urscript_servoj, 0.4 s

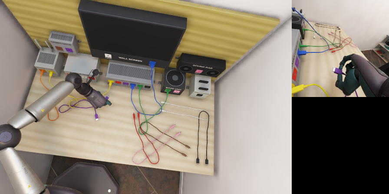R joints -34 73 -66 69 22 73 121, 622 -109 96, 22 -20 -95, -65 -76 1, 4, tips 17 33 106, 22 59 108, 6 46 62, -10 43 55, -22 42 51. Torso joints 620. Base. Camera 310 -265 1158, 33 -6 -94, 12 -99 11
servoj([-0.5870, 1.2716, -1.1549, 1.1970, 0.3903, 1.2791, 2.1048])
rq_move(245)
set_thumb([0.017, 0.033, 0.106])
set_index([0.022, 0.059, 0.108])
set_middle([0.006, 0.046, 0.062])
set_ring([-0.010, 0.043, 0.055])
set_little([-0.022, 0.042, 0.051])
set_torso([0.620])
set_base([0.000, 0.000, 0.0000])

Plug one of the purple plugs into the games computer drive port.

servoj([-0.5637, 1.2224, -1.1124, 1.3718, 0.3563, 0.8512, 1.8080])
rq_move(255)
set_thumb([0.020, 0.050, 0.096])
set_index([0.022, 0.042, 0.096])
set_middle([0.007, 0.046, 0.062])
